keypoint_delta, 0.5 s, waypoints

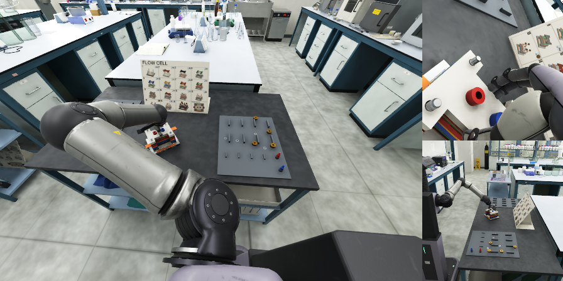R -260 519 511, 0 100 1, -52 0 86, 51, tips 13 8 105, 20 71 105, 5 71 105, -8 36 46. Base. Head -86 49. Camera 604, 0 75 66, 100 0 0

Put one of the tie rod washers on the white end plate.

R501500500506499488492499511t500493500i500506500m500506500r500498507 B500500500 E500500
